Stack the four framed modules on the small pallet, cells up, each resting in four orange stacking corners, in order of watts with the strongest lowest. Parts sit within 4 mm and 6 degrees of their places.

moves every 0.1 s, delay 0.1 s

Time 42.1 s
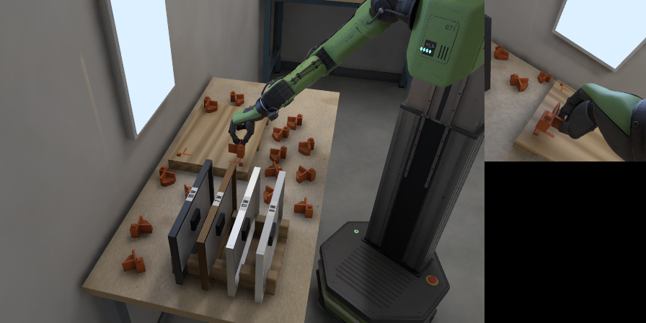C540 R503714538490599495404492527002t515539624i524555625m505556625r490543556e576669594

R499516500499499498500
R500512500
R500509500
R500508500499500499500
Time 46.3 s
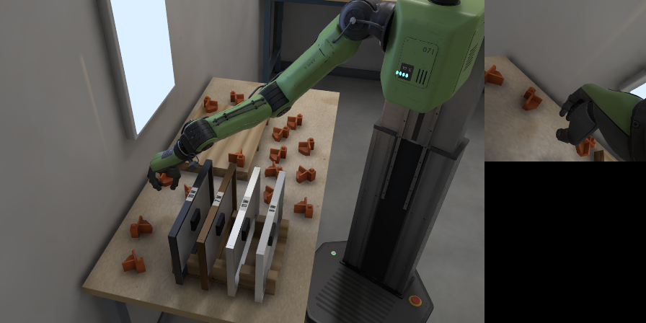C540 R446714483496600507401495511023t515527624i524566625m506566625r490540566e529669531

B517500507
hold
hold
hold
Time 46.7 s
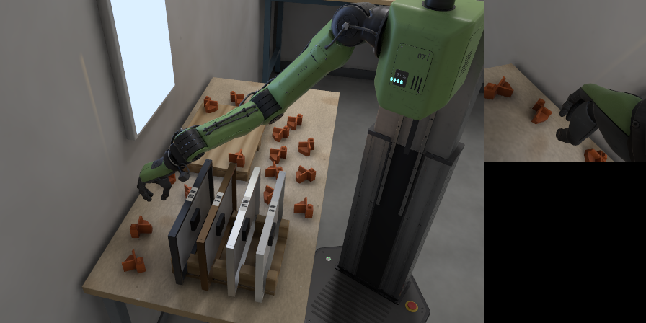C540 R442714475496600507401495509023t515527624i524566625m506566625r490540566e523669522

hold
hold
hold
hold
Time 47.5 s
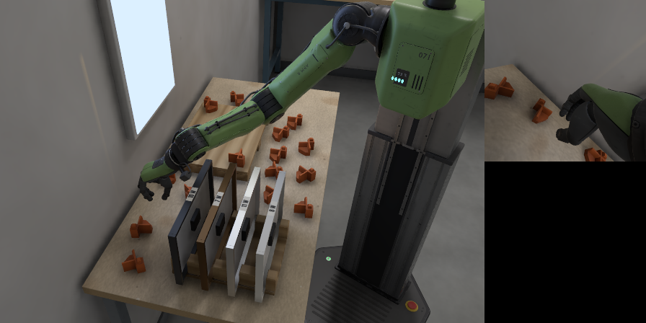C540 R443714475495600507401495509023t515527624i524566625m506566625r490540566e523669522

R488504497500499500500
R482507495
R478511494500498499500
R477510495
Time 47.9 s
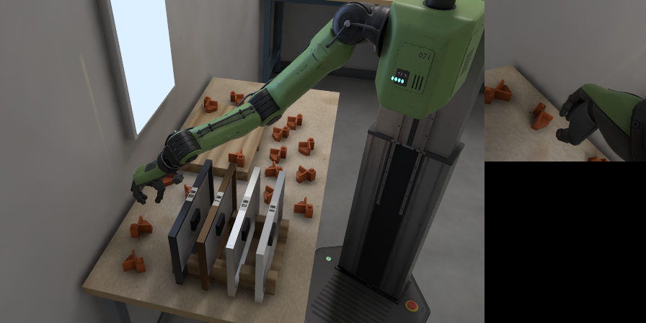C540 R438716474496600506400495508023t515527624i524566625m506566625r490540566e521668518

R478507496499498500500
R484506497
R490507498499499500500
R496505499
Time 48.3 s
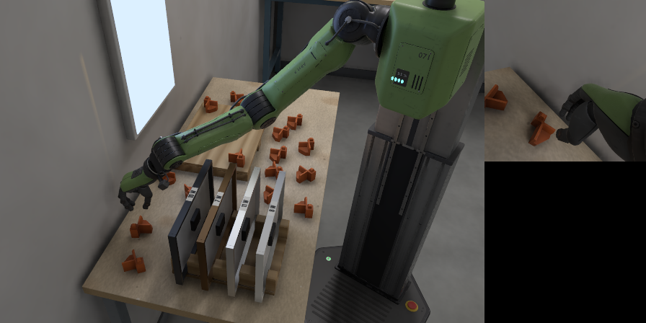C540 R429720472497600506400497505023t515527624i524566625m506566625r490540566e516665509

R499502500
hold
hold
hold
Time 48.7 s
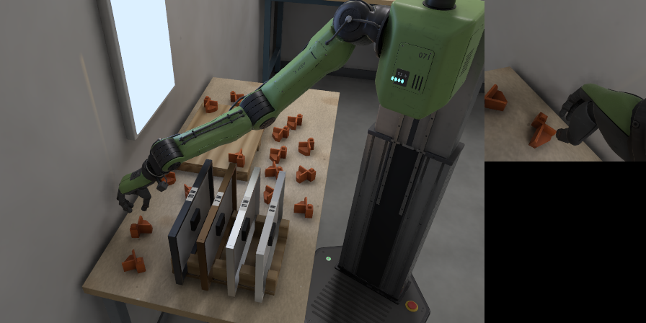C540 R428722471497600505400497505023t515527624i524566625m506566625r490540566e516664508

hold
R501511500499499499500
R502523500
R502526500498499499500
R500522500498499499500
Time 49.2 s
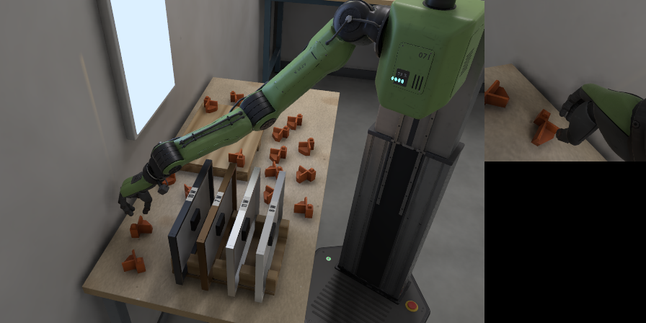C540 R428727471498600504400498504023t515527624i524566625m506566625r490540566e516664507

R500513500
R500505500
hold
hold
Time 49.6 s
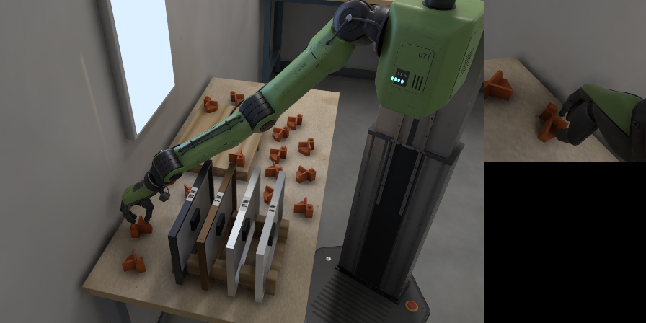C540 R428733471499600502400499503023t515527624i524566625m506566625r490540566e516663504

hold
R500500500t500506500i499496500m500496500
R500501500
Ri500496500m500496500
R500501499t500505500i500496500m500495500
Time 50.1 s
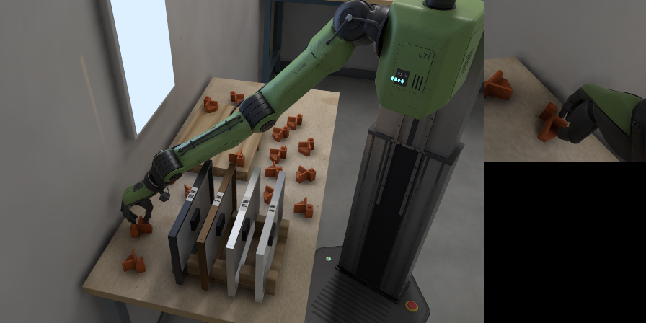C540 R428733471499600502400499503019t515530625i524564625m506564625r490540566e516663504

R500501500t500504500i500496500
R500501500t500505500i500496500m500495500
R500501500t500505500i500495500m500495500
R500501500t500505500i500495500m500495500
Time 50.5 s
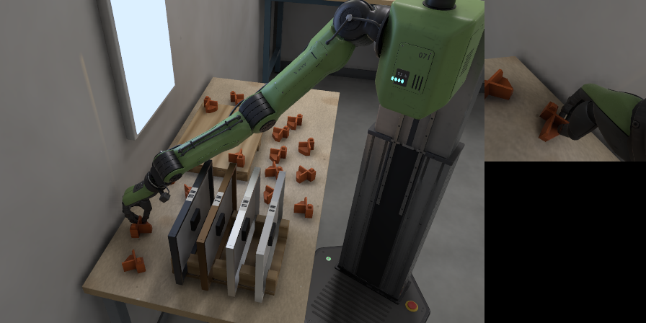C540 R428734471499600502400499503007t515536625i524558625m506558625r490540566e515663503

R500502500500499500500t500500499i500495500m500501500
Rt501508497i499497499m500497498r500500499
Rt502516494i498495497m500493496r500500497
R501499500t503523491i498492496m500490495
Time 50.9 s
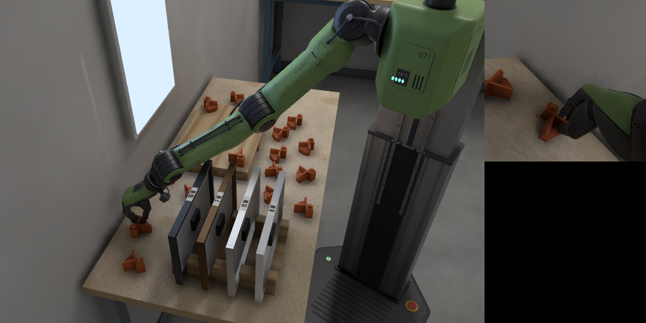C540 R428734471499600502400499502004t515537625i524555626m506557625r490540566e515663503

R501493500501501500500t503521492r500500497
R500486500i498491496r500500497
R503478497501500501500
R509471492501499501500r500500497
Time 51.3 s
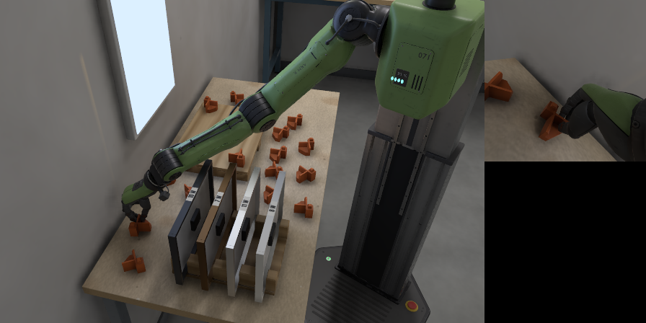C540 R428732471499600503400499503002t515539624i524556625m507556625r490540563e516664505

R519469484501498501500
R527471478501496500500r500501497
R530477478500495499500
R528483481500495499500
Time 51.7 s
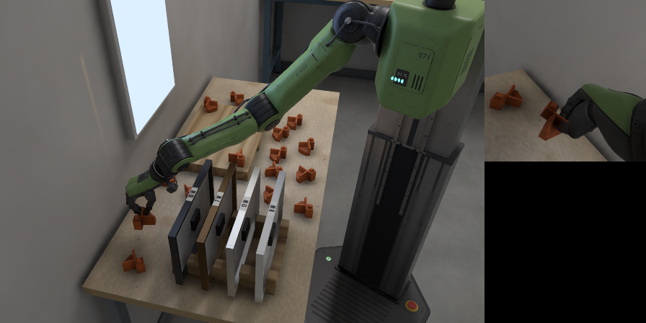C540 R435718465497600505400497499002t515539624i523556625m507556625r490540559e520668510

R523492486500496499500r500501498
R516498490499497499500
R509501494
R503500497500499499500r500502499
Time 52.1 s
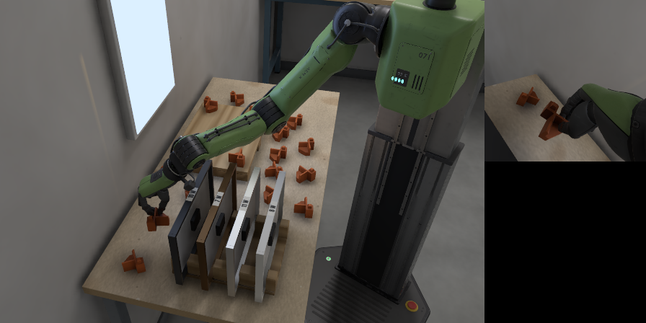C540 R445713459497600504400498494002t515539624i523556625m507556625r490542556e524671512

hold
hold
B500500499
B497500492
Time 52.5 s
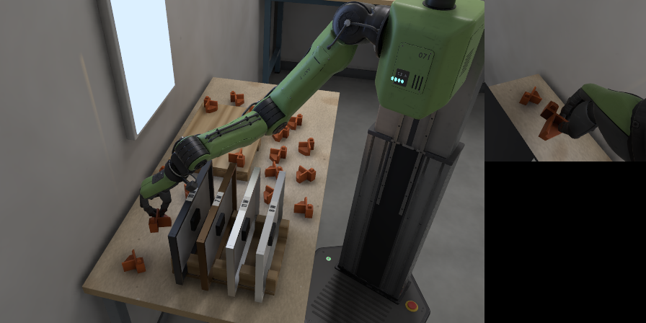C540 R446714459498600504400498493002t515539624i523556625m507556625r490543555e524671511

B491500479
B484501463
R501499503 B478501450
B474501441
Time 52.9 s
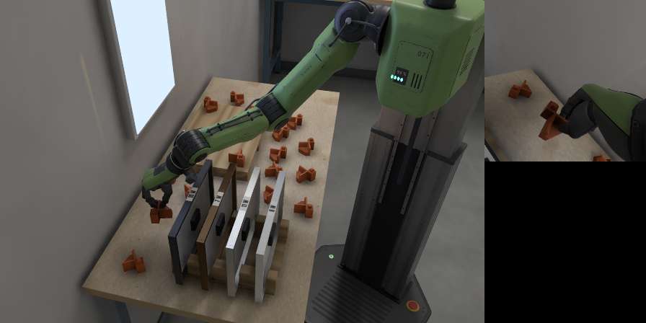C540 R446714471499600505400499499002t515539624i523556625m507556625r490544555e527671520

R501499501 B471502433
R501499500 B469502428
B469502430
B471502434
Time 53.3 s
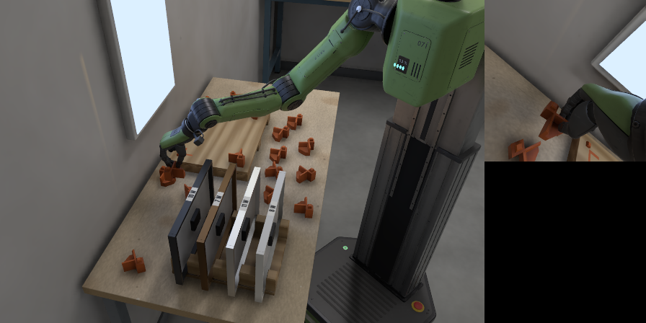C540 R453714516499600505402498519002t515539624i523556625m507556625r490544555e542671547

R501500500500500500500 B473502440
R500500499 B477501450
B483501462
R499500498 B490501475
